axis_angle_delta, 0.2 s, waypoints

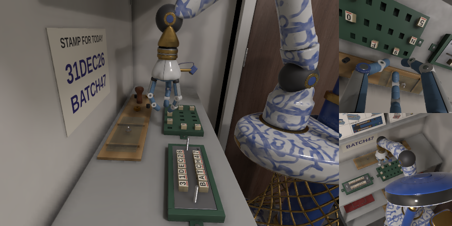R 493 46 82, 0 1 -100, 18 98 1, 30, tips 0 -23 147, 20 12 147, -20 12 147. Base. Camera 492 611 307, -3 -91 -40, -100 0 5

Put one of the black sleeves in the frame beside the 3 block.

position: 2.3 -5.0 0.0; rotation: -0.17 -0.06 -0.98 2.9; gripper: 3.0; index: 0.0 0.0 0.0; middle: 0.0 0.0 0.0
base: 0.0 0.0 0.0
